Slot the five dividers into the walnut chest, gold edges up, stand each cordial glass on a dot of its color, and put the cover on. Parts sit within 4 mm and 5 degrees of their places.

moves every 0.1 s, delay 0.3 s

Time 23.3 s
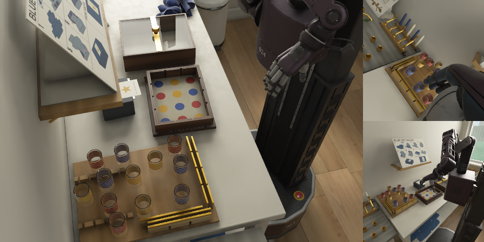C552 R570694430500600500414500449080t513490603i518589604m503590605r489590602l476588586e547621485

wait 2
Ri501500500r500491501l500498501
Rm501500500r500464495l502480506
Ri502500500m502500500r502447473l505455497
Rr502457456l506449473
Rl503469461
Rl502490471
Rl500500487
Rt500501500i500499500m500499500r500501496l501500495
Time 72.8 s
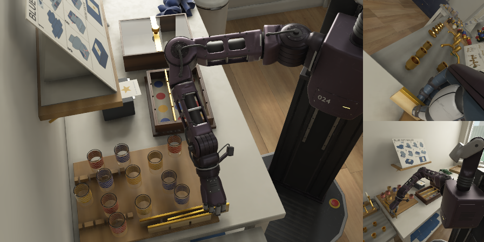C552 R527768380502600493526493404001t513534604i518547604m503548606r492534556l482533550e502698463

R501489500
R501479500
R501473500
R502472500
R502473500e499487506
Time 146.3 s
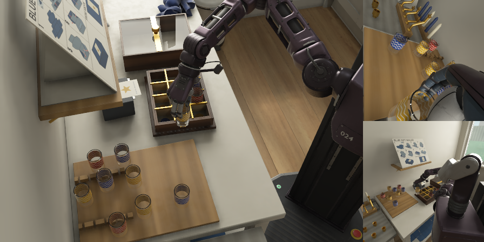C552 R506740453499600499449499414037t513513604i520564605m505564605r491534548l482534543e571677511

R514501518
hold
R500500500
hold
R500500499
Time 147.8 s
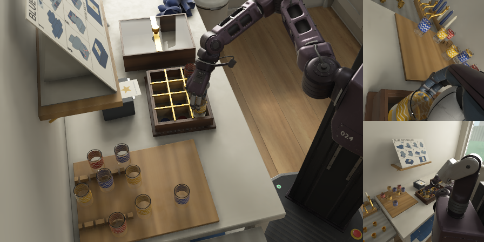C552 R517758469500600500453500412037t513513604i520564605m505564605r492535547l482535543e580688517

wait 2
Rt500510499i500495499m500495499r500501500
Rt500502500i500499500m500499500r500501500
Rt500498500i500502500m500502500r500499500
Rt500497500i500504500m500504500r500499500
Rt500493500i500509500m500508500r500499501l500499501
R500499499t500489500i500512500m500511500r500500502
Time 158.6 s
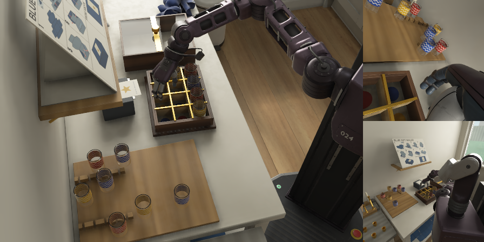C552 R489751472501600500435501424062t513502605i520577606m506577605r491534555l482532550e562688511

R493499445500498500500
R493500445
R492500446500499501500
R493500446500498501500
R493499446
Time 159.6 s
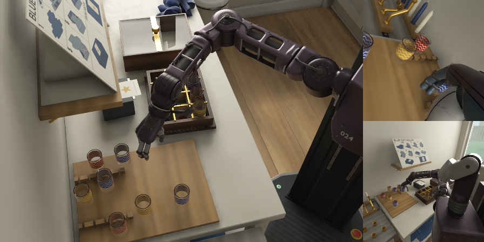C552 R479751414500600500439501421062t513502605i520577606m506577605r491534555l482532550e533698486

R493500446e483517455
R494502452500498501500
R495508462
R497511476
R500507490
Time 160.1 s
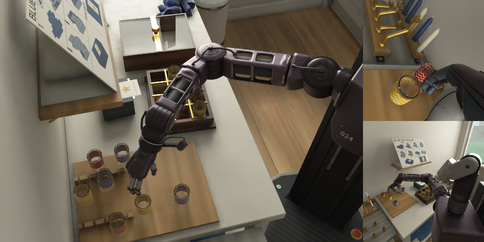C552 R475751386500600500442500419062t513502605i520577606m506577605r491534555l482532550e522709463

hold
hold
R501499500500500500500
hold
hold
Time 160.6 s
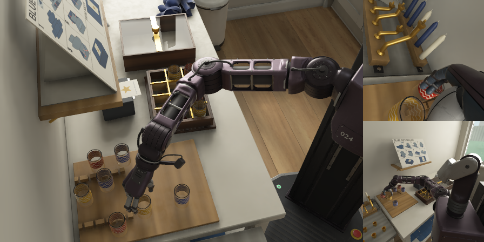C552 R474754380500600500442500419062t513502605i520577606m506577605r491534555l482532550e521712457

hold
hold
R501499501
hold
R502499501
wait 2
R501505500t500502500i500497500m500496500
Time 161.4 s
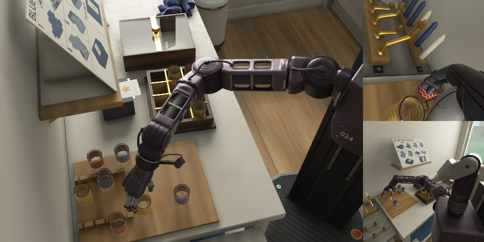C552 R474754380500600500442500419062t513502605i520577606m506577605r491534555l482532550e521712457

R500511500t500511500i500489500m500488500
R500516500i500489500m500488500
R501517500t500510500i500490500m500495500
R502511500t500503500m500496500
Rt500500499i500499500m500498500
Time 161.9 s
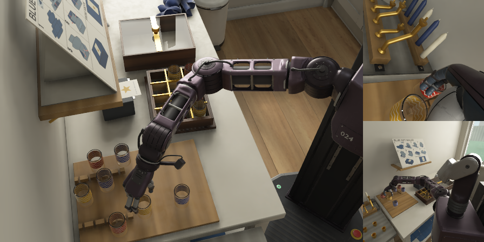C552 R474757380500600500442500419049t513508605i520570606m506569605r491534555l482532550e522713457

R501500500t500506499i500497499m500495499r500500499l501501499
R501498500t501512498i500495499m500494498r500500497l501500498
R501486500t501514498i500494499m500494498l501500498
R501471500t500511499l501500498
R501460500m500494499r500500498l501500498
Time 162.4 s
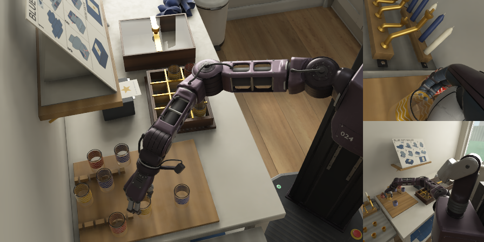C552 R474761380500600500442500419039t513512604i520564605m506564605r491534554l482533549e522714457

R502457503t500511499i499494500m499493499r500500498
R505463516t501513498i499493499r500500498l500500498
R507473531t501515498m500492498r500500498l500500498
R509485544i499493499r500500498
R511494550m500492498r500501498l500501498
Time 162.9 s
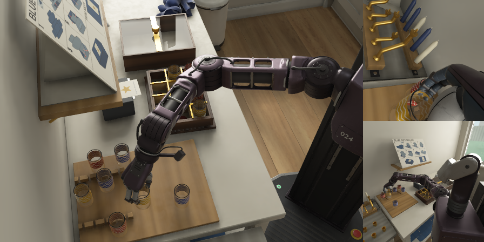C552 R475743383500600500442500419038t513513604i520564605m505563605r492534551l483533546e521708459

R512498552r500501498
R512500553
R511500553
R511500552e528479538
R511499552
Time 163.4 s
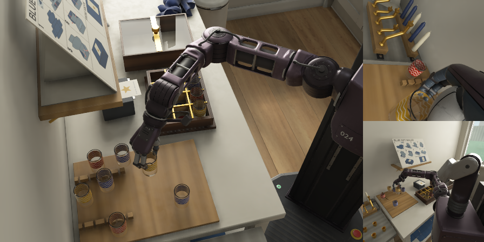C552 R480739409499600500442500419038t513513605i520563605m505563605r492535548l482534544e531699483

R511500552t501513498m500493498r500501499l500501499
R511500552
R511500551
R511500552r500501500
R511499552
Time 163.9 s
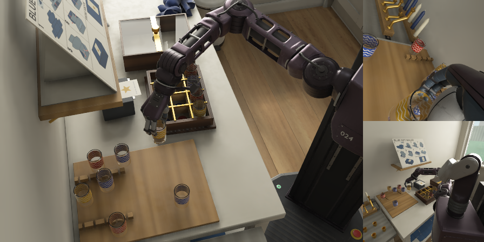C552 R485740437499600500442499419038t513513605i520563605m505563605r492535547l482535543e547688501

R511499551
R510500551
R510500552
R510500551
R511500551
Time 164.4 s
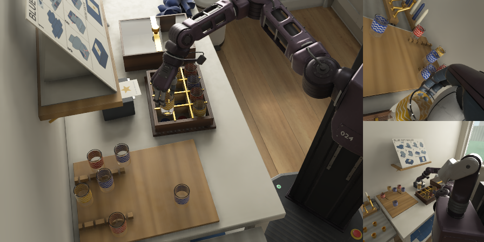C552 R491740465499600500442499419038t513513605i520563605m505563605r492536547l482535543e563687511

R510500549
R509499542
R507499532
R504499517
hold
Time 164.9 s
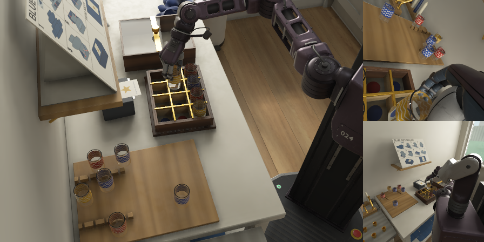C552 R497740492500600499442499419038t513513605i520563605m505563605r492536547l482535543e574691516

Rt500514498
hold
hold
hold
R499500497
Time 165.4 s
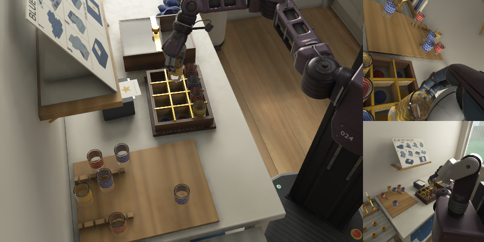C552 R497740497500600500442500419038t513513605i520563605m505563605r492536547l482535543e575692516

hold
hold
hold
R501511498500500499500
R501523498
R501530498500499499500
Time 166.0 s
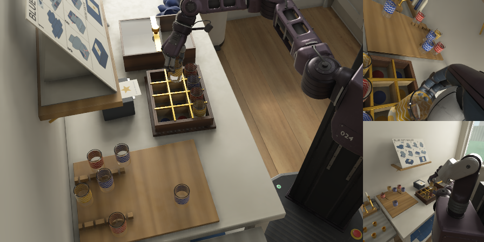C552 R497740496500600500442500419038t513513605i520563605m505563605r492536547l482535543e575692516

R500531499
R501529499
R501525498
R501518498
R500511499
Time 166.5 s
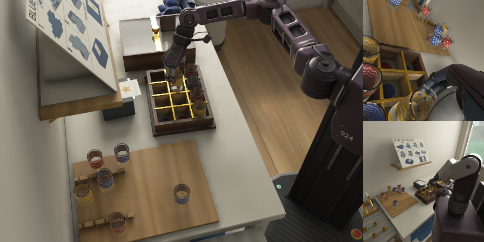C552 R497754496501600500443500418038t513513605i520563605m505563605r492536547l482535543e573697516

R500505499
hold
hold
Rt500507499i500497499m500496499
Rt501500500i500499500m500499500
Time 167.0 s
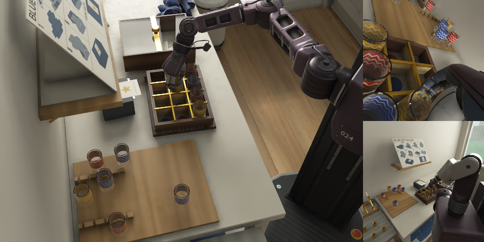C552 R497761496501600500443501418039t513512605i520564605m505563605r492536547l482535543e572701515

Rt500498500i500502500m500502500
Rt500496500i500504500m500504500
Rt500491500i500512500m500512500r500500501l500500501
Rt500490500i500512500m500512500r500499504l501498502
Rt500494500i500508500r500499503l500498504
Rm500503500r500498505l500499503
R500491497r499500503l500500502
R500478496r499500503l500501503
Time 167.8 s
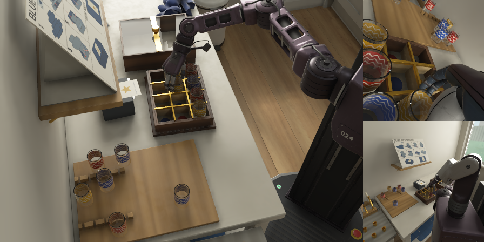C552 R497761496501600500443501418062t513502605i520576606m505576605r492535550l482533545e572701515

R501473485r500500502
R503478467l500500501
R503487454l500500501
R502494447r500499501
R502499446
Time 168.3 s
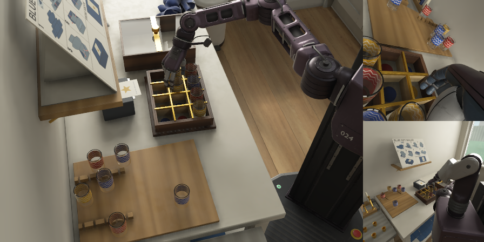C552 R498752490501600500442501418062t513501605i520577606m505577606r492534554l482534549e573696516

R503500446r500500501l501499501
R503500445
R503500445
R503500445
R503499445
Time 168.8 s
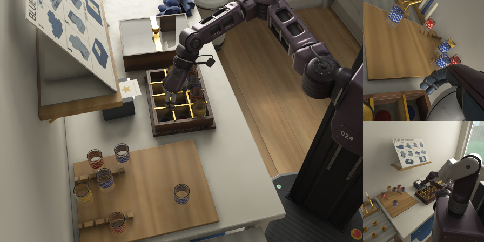C552 R499750462501600500442501418062t513502605i520577606m505577606r492534556l482533550e566689512

R503499445
R503500446500501501500
R504500446
R504500445
R503500446
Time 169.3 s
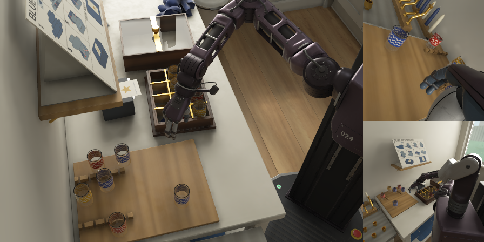C552 R500750433501600501442501418062t513502605i520577606m505577606r492534556l482533550e550686503

R503500446
R503499446
R503500446
R503504453
R503509464
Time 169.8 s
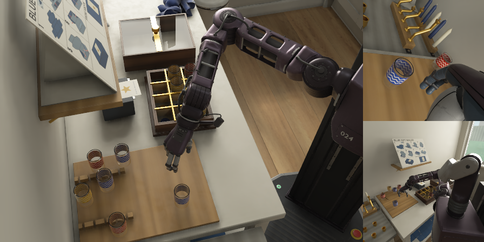C552 R501750404501600500442501419062t513502605i520577606m505577606r492534556l482533550e533698487

R502510479
R502506492
R501501498
hold
hold
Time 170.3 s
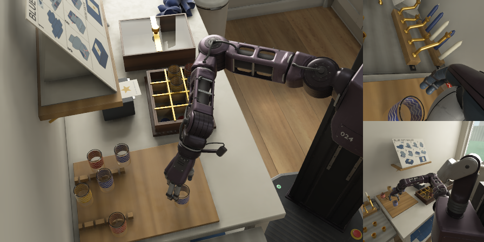C552 R502754388501600500442501419062t513502605i520577606m505577606r492534556l482533550e526706473

hold
hold
R501500502
hold
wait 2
R501506499500500501500t500511500i500489500m500488500
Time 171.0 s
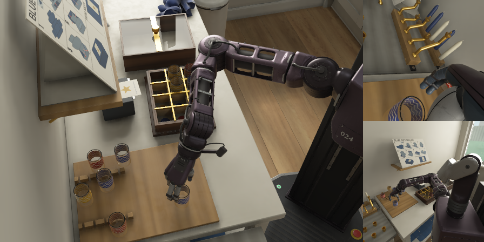C552 R502754388501600500442501419062t513502605i520577606m505577606r492534556l482533550e526706474

R500512500
R500516500t500511500i500490500m500488500
R500517500t500503500i500495500
R501511499t500498500i500499500m500499500
Rt500504499i500498499m500498499r500500499l500500499
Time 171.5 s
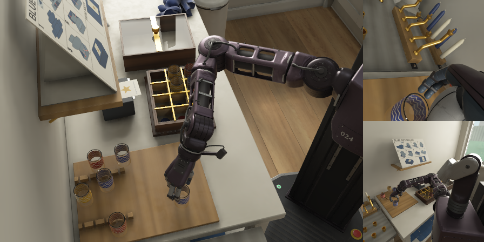C552 R501758389500600500442500419042t513511605i520566606m505565606r492534556l482533550e526707474

R501501500t501512498i499495499m500495498r500500497l500500498
R501498500t501515498i499493499m500493498
R501486500l501500498
R501471500t501515498i499491499m500491498r500500498l501500498
R501461500r500500498
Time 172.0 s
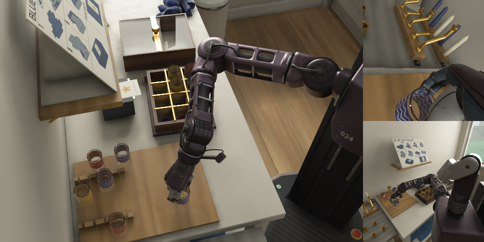C552 R501761389500600500442500419038t513513604i520564605m505563605r492534553l482533549e526708473

R501459502r500500498l500500498
R501463515r500500498l500500498
R501472530
R500484542t500515497r500500498l500501498
R500494549
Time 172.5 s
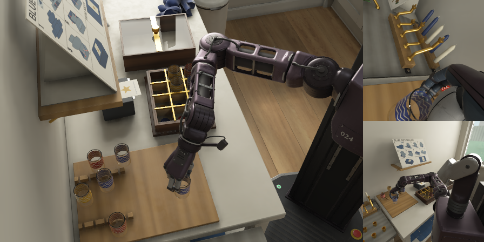C552 R501743391500600500442500419037t513513605i520563605m505562605r492534551l482533546e527703477

R500499551e532479541
R499500552t501515498i500493499m500493498r500501499l500501499e535482538
R499500551e534484531
R499500551e535485528
R499500552r499501499l500501499
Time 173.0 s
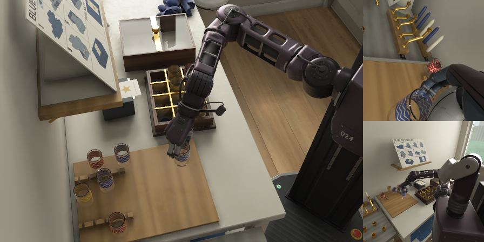C552 R501740417499600500442499419037t512512604i520563605m505562605r492534549l482534544e542692497

R499500552
R499500551t501514498
R499500551r500501499
R499500552t501513498i499494499m500494499
R499500552
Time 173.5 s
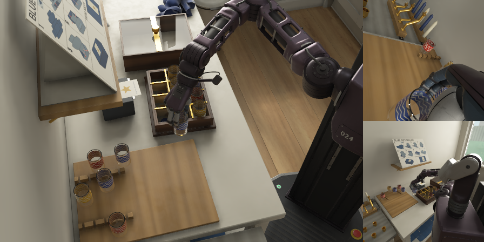C552 R500740445499600500442499419037t513512604i520563605m505562605r491535547l482535543e561686509

R499500550
R499500549
R500500542
R500500532t501512498
R500499517
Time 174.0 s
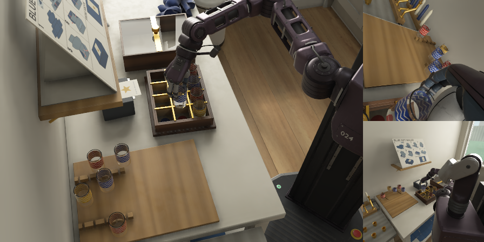C552 R500740473499600500442499419037t513512604i520563605m505563606r492536547l482535542e574690515

hold
hold
Rt501514498i499493499m500493498
hold
hold
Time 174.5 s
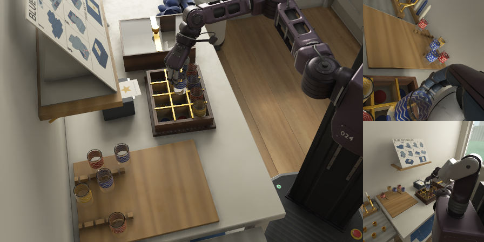C552 R500740482500600500442500419038t513512604i520563605m505563606r492536547l482535542e576692516

R500500498
R499500497
hold
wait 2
R501511499499499500500
R501523499
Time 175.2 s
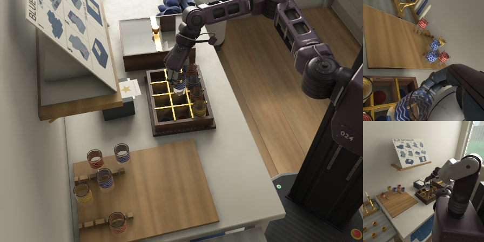C552 R499740481500600500442500419037t513512604i520563605m506562605r492536547l482535542e576692516

R500530499
R500531498
R500529498
R501525498
R501518499
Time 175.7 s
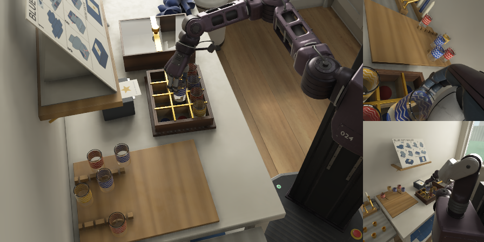C552 R500752481500600499443499418037t513512604i520563605m506562605r492536547l482535542e575696516

R500511499
R500505499
Rt502514498
hold
hold
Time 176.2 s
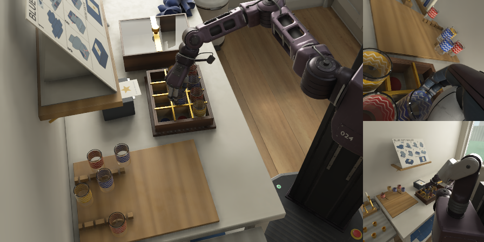C552 R500761481500600499443499418037t513512604i520563605m506562605r492536547l482535542e573700516

Rt501507499i499497499m500497499
Rt499500500i500499500m500499500
Rt500498500i500502500m500502500
Rt500496500i500504500m500504500
Rt500490500i500512500m500512500r500500501l500499501
Rt500490500i500512500m500513500r500498505l500498504
Rt500494500m500509500r500499504l500499503
Rt500499500r500498504l500500504
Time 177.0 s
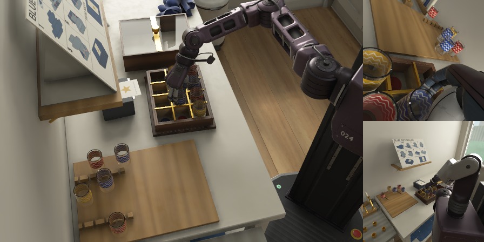C552 R500761481500600499443499418048t513507604i520569606m506568606r492536547l482535543e573700516

R500491497r500499504l501499503
R500477496r500500504l501499503
R496472486l501499502
R490478469
R484487455r500500501l500500501
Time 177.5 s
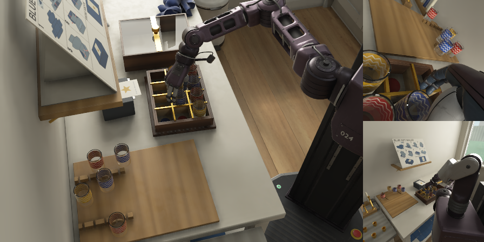C552 R499757481500600499443499418062t513502604i520577605m506577606r492533554l482533548e574698516

R482495448
R482499446
R482499446
R482499448
R482499448
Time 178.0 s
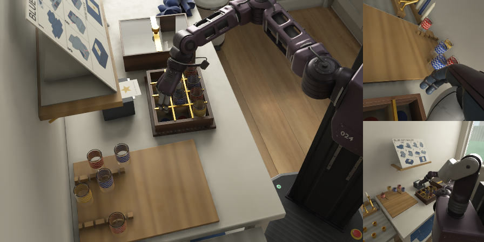C552 R491750459500600499443500418062t513502604i520577605m506577606r492534556l482533550e560693510

R482499448
R482500446
R482500447
R482499448
R482499447
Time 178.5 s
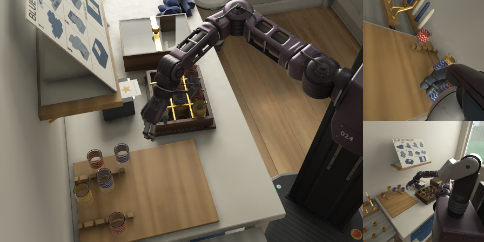C552 R481750431500600499443500418062t513502604i520577605m506577606r492534556l482533550e541695496

R483499448
R483499447
R485499447e479507453
R485499448
R481498450
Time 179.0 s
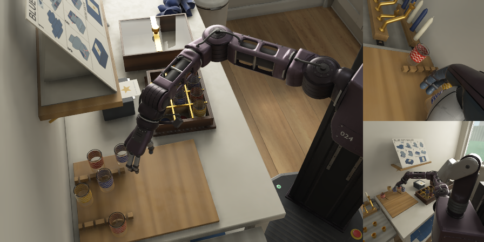C552 R471750403501600499443500418062t513502604i520577605m506577606r492534556l482533550e526703474

R480500450
R480499449
R484502454
R489509466501501501500
R493510480
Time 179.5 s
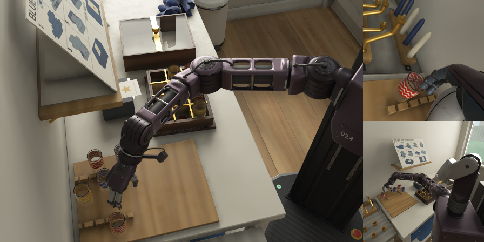C552 R461750376501600499443500418062t513502604i520577605m506577606r492534556l482533550e519706444

hold
R499500500
hold
hold
hold
